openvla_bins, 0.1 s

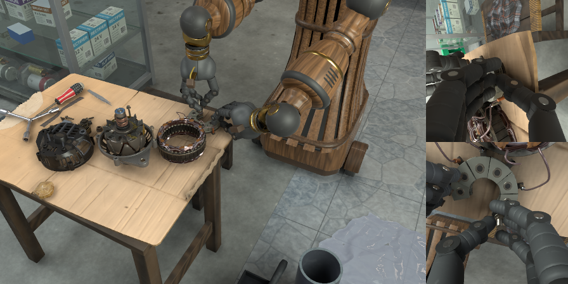R -36 -112 1142, 2 73 68, -99 -6 10, 8, tips 0 -10 144, 23 1 145, 0 15 147, -23 4 145. L 29 -55 1115, -54 -2 84, 36 90 26, 0, tips 0 7 144, 23 -4 146, 0 -7 147, -23 -8 147. Camera 1242, -2 -73 -68

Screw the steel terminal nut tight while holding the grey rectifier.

128 128 128 129 156 154 0 128 128 128 128 128 128 128 128 128 128 128 128 128 128 128 128 128 128 0 128 128 128 128 128 128 128 128 128 128 128 128
